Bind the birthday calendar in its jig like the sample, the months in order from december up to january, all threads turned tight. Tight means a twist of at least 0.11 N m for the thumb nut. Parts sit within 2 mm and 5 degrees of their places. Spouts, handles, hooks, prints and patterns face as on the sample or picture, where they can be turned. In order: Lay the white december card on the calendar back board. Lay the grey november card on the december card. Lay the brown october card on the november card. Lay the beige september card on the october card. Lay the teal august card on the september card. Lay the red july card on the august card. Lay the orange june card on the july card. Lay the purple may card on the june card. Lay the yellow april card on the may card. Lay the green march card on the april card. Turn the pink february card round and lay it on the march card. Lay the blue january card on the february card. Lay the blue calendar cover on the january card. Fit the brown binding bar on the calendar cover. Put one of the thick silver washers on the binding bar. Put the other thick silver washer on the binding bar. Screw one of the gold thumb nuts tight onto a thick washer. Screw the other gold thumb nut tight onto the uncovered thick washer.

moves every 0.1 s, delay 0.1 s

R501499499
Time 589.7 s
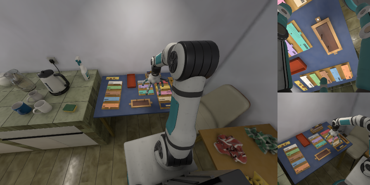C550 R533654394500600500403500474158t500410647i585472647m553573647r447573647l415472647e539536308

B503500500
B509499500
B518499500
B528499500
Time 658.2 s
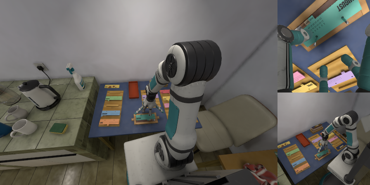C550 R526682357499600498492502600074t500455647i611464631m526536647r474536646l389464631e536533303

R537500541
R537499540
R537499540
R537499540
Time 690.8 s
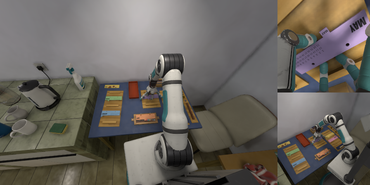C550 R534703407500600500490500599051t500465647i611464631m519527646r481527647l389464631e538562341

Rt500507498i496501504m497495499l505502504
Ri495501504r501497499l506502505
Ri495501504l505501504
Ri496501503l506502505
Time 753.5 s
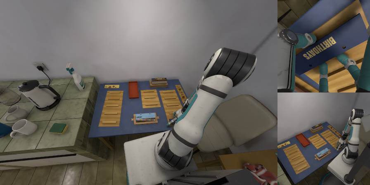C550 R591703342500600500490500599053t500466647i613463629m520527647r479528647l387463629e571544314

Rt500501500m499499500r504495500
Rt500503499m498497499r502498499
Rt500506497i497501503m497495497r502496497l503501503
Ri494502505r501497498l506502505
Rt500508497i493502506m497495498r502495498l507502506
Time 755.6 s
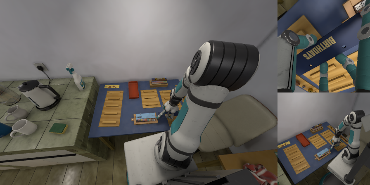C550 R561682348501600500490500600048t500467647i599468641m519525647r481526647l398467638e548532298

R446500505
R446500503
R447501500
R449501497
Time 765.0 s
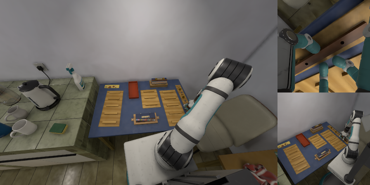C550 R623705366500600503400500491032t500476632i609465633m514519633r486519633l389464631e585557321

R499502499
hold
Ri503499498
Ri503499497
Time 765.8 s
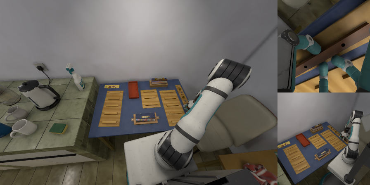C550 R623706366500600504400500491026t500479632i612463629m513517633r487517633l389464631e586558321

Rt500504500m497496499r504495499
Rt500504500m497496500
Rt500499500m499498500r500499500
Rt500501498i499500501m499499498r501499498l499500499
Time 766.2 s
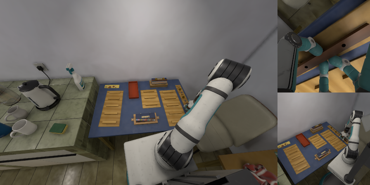C550 R623706366500600504400500491018t500482633i613463629m510514633r491514633l389464631e586558321

Rt500503497i494502505m499498497r501497497l503501502
Rr501498498l505502504
Rt500504498i494502505m499498499r501498499l505502504
Ri494502505l503501502
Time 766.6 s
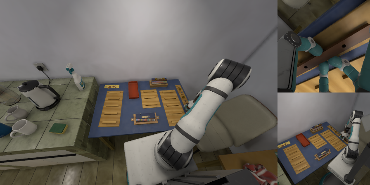C550 R623706366500600504400500491017t500483632i608465633m509513631r491513632l397467637e586558321

Ri494502505
Ri494502505l499499499
R499493500
R499485500i494502505
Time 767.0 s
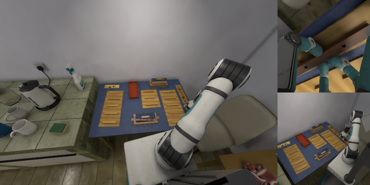C550 R623706366500600503400500491017t500483632i605466636m509513632r491513632l401468641e586558322

R499473499501504501500
R496463498500508501500
R486460497499513500500i501500499r501497499
R475464496499517500500
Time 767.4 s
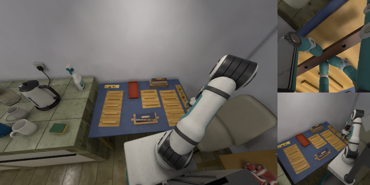C550 R621693366500600503400500499017t500483632i600467640m509513632r491513632l401468641e581552317

R464476495499518500500
R457487494499518501500
R454495493499519501500
R453498493499519500500
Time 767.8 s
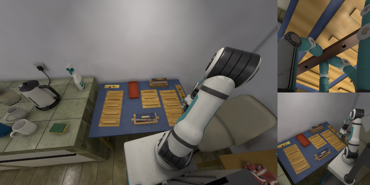C550 R603684363501600502405500530017t500483632i598468641m509513632r491513633l401468641e568541310

R453500494499518500500
R453500494499518501500
R454499493500519501500
R454499493500519501500
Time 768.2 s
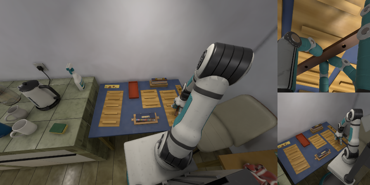C550 R585684361501600501415501552017t500483632i598468641m509513632r491513633l401468641e561538309

R454499493499519501500
R454500494499519501500
R454499494499518501500
R454499493499518501500m500497499r500497498
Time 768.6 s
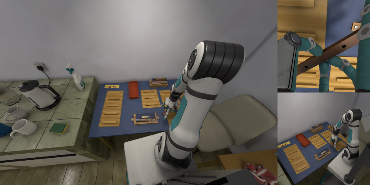C550 R562684358501600499435501576017t500483632i598468641m509513632r491513633l401468641e550535306

R454499493499519501500
R454500494499519501500
R454500494499519501500
R454499494499519501500
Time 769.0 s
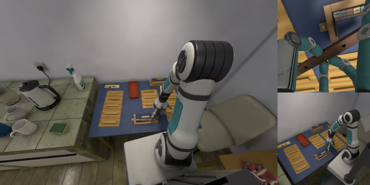C550 R542684355501600497459503591017t500483632i598468641m510513632r491513632l401468641e542534305

R454499493499519501500
R455500494500518501500
R460503495500515501500
R468505496499511501500
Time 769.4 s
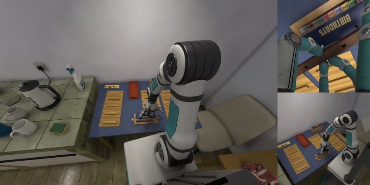C550 R525684352500600497482503598017t500483632i598468641m510513632r491513632l401468641e536534304

R481507497499506501500
R492508498
R499505500
hold
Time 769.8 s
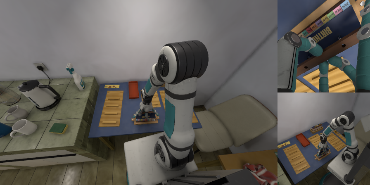C550 R517688351499600496489504599017t500483632i598468641m510513632r491513632l401468641e532536307

R501499499500500501500
hold
hold
hold
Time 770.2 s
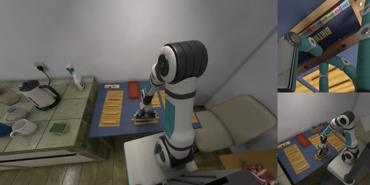C550 R517688351499600496489504599017t500483632i598468641m510513632r491513632l401468641e532536307

hold
R502499500
R503499500
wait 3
R501501499502501500500
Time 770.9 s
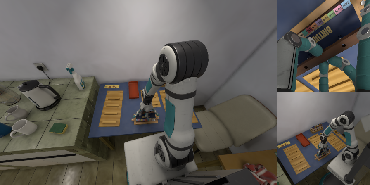C550 R518688351499600496489504599017t500483632i598468641m510513632r491513632l401468641e532536307

R501503499503501500500
R500504499
R501504499502500500500
R501503500
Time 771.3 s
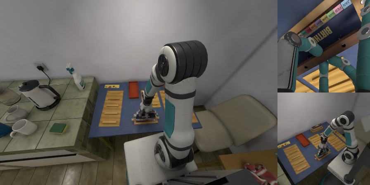C550 R518689351499600499490501600017t500483632i598468641m510513632r491513632l401468641e531536308

R501504499
R501507500
R501510500
R501510499
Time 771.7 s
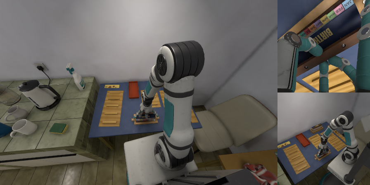C550 R518692352499600500490500600017t500483632i598468641m510513632r491513632l401468641e530538311

R501506499
R501502499
hold
hold
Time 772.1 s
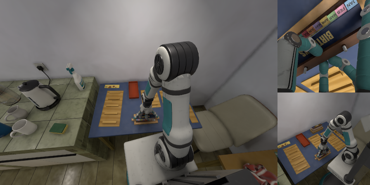C550 R518695351499600500490500600017t500483632i598468641m510513632r491513632l401468641e530539313

Rt500501499i502499499m500499499r500498499l498500499
Rt500500499i501500500m500499500r500499500l499500500
Rt500499500m500501500r500501500
Rm501501500r499501500
Rt500499500m501501500r499501500l501500500
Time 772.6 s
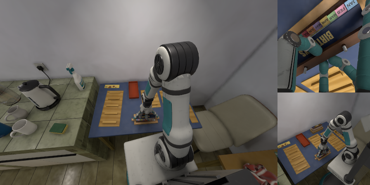C550 R518695351499600500490500600019t500482632i598469641m510514632r491514632l401468640e530539313

Ri502499499m502502500r498502500l501500500
Rt500495500m503504500r496504500l499499499
Rt500495500r497504500l498499499
Rt500497500
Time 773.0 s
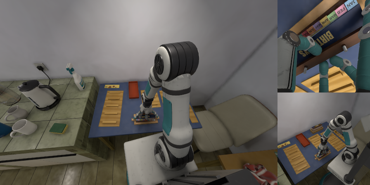C550 R518695351499600500490500600023t500480632i598468641m512516632r489516632l402468640e530539313

Rr500501500
hold
Rl501500501
hold
Rl501500500
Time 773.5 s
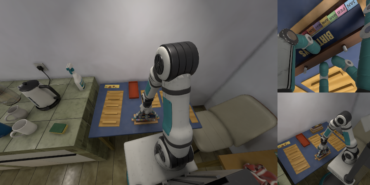C550 R518695351499600500490500600029t500477632i599468640m513518632r487518632l400467640e530539313

hold
Rl499500499
R501494500
R501486500
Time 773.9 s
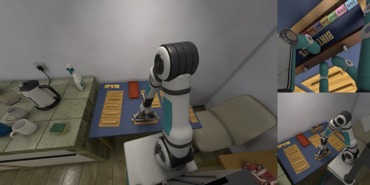C550 R518694351499600500490500600029t500477632i599468640m513518632r487518632l405469643e530538312

R501478499t500501500i506498496l494498496
R501473499i508497493r499500500l489497492
R508476502500498501500i508497494l490497493
R519484507500495500500i508497493l488496490
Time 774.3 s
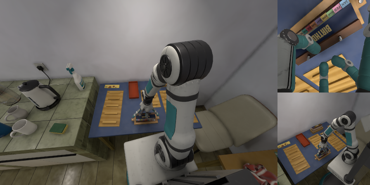C550 R518685352499600500490500599029t500478632i605466636m513518632r487518632l400467640e532534304

R531491512500491500500i506498495
R540496516500486500500i504499496l493498494
R545499518500483500500l493498494
R546500517500482499500l496499496
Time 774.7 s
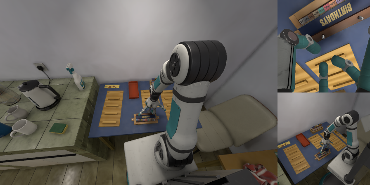C550 R532682357498600500474500596029t500478632i611464631m513518632r486518632l391464633e538533302

R545500517500482499500i501499499l497499497
R545499518501482499500
R545499518501482499500l496499496
R545499517500482499500
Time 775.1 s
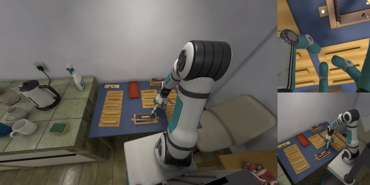C550 R551682366498600500449499586029t500478632i612463629m513518632r486518632l390464631e545535307

R545500517500482499500l497499497
R545500517501482499500l497499497
R545499517501482499500
R545499517500483499500
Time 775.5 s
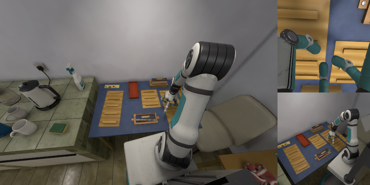C550 R573682375499600500425499566029t500478632i612463629m513518632r486518632l389464631e555540314

R545499517500483499500
R544500517501482499500
R544499517501482499500
R544499517501482499500
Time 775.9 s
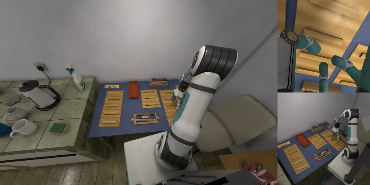C550 R590682382499600500412499547029t500478632i612463629m513518632r486518632l389464630e562544318

R544500517501482499500
R544503517500482499500
R542509516500483499500
R539518514501483500500
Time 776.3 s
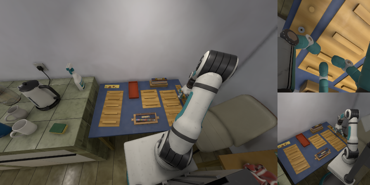C550 R609683390500600500402500521029t500478632i612463629m513518632r486518632l388464630e571551323

R530524511501484500500
R519527507501486499500
R508524503501490499500
R502516500501495499500
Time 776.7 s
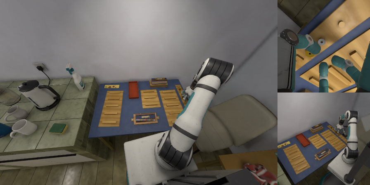C550 R621695395499600500400499497029t500478632i612463629m513518632r486518632l388464630e580564331

R500508499500498499500
hold
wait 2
R499499499
hold
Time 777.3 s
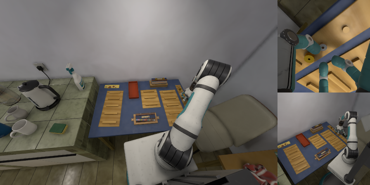C550 R621698395500600500400500496029t500478632i612463629m513518632r486518632l388464630e581565332

R498499499
hold
R498498499
hold
hold
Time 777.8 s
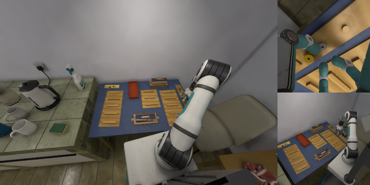C550 R620698395500600500400500496029t500478632i612463629m513518632r486518632l388464630e580565332

R500503499501494500500
R500507500501489500500
R499509500500487500500
R499509500500487500500
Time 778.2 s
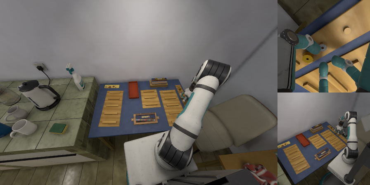C550 R620699395500600501401500487029t500478632i612463629m513518632r486518632l388464630e581566332

R500510500500491500500
R500511499
R499509499
R499505499
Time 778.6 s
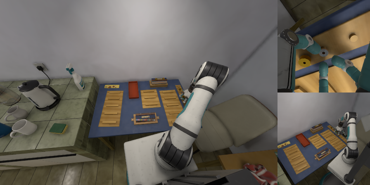C550 R620705395500600500403500474029t500478632i612463629m513518632r486518632l388464630e582570334

hold
hold
hold
Rt500503500m498497500r502498500l499500499
Rt500504500m497496500r503496500
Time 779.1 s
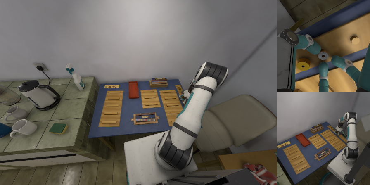C550 R620706395500600500403500475029t500478632i612463629m513518632r486518632l389464630e582570335

Rt500504500
Rt500504500m497496500r503496500l498499498
Rt500504500m497496500r503496500
Rt500504500m497496500r503496500
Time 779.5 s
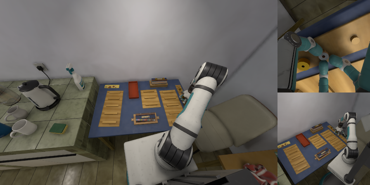C550 R620706395500600500403500475018t500483632i612463629m510514633r490514633l389464631e582570335

Rm499498500r503496500
Rt500499500m500500499r502498500
Rt500502498i499501501m499498498r501499498l499500499
Rt500504497i494502505m498497497r501498497l503501502
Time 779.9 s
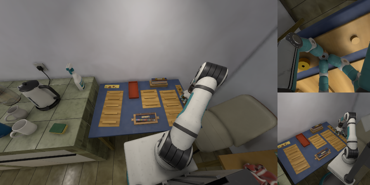C550 R620705395500600500403500475014t500484633i612463629m509512633r492511633l388464630e582570335

Rt500503499m498498499r500499499l504501504
Ri494502505
Rt500502499i495502504m499498499l501500501
Ri495502504r501499499
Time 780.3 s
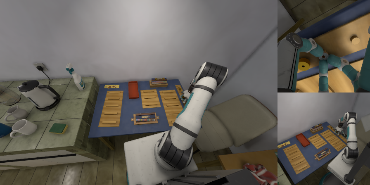C550 R620706395500600500403500475013t500485633i605465635m508512633r491511633l393465635e582570335

hold
R499496499i496501503
R499490499i497501502l501501501
R499478499500502500500t500503498
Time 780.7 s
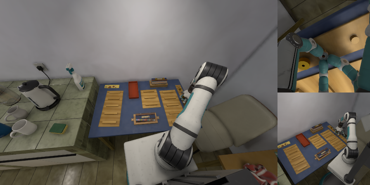C550 R620704395500600500403500475012t500485632i601467639m508511632r492511632l394465635e582569334

R500465498500506500500i498501501m499498499r502499499
R495458497500511500500l501500501
R486457493500515500500
R474464489500518500500r501499499
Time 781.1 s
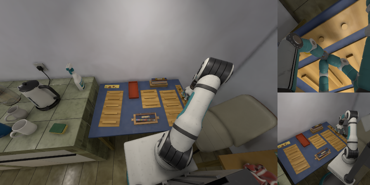C550 R619690394500600500401500487012t500485632i599468640m508511632r492511632l395466636e579562330

R463477485500519500500t500503498i499500501l501500501
R456489482500519500500i498501501
R454496481500519501500i497501502
R454498481500518501500l501500501
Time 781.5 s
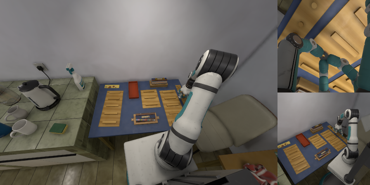C550 R603682388501600501401500515012t500485632i597468641m508511632r492511632l396466637e569550322

R454499482500518501500
R454499482500519500500
R455499481500519500500
R455499481500519501500
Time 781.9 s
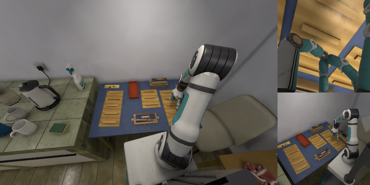C550 R583681380501600501409500542012t500486632i596469642m508511632r492511632l397466638e560543317

R455500481500519501500
R454500481500519501500
R454499481500519501500
R455499481500519501500
